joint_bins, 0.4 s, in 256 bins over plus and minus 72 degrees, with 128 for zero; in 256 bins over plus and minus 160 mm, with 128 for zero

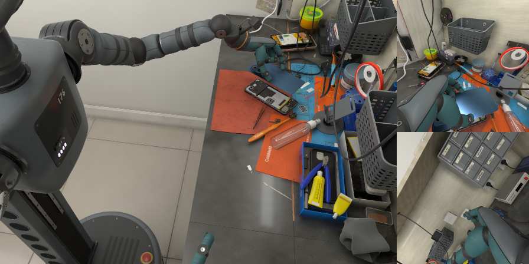R joints -14 44 13 134 36 -26 111, 456 -199 1025, 59 81 7, 81 -58 -9, 96, tips 15 -12 123, 21 106 124, 4 106 125, -13 107 122, -28 104 102. L joints 14 48 9 90 39 -60 64, 536 437 870, 52 -37 -76, -57 -82 1, 37, tips 16 -11 125, 15 -81 126, 6 -45 62, -10 -42 56, -22 -42 51. Torso joints 657. Camera 423 -359 1533, -9 62 -78, 99 15 0

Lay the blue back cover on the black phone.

128 128 128 128 128 128 128 255 128 128 128 128 128 128 128 128 128 128 128 128 128 128 128 129 128 128 127 129 129 126 59 128 128 128 128 128 128 128 128 128 128 128 128 128 128 128 128
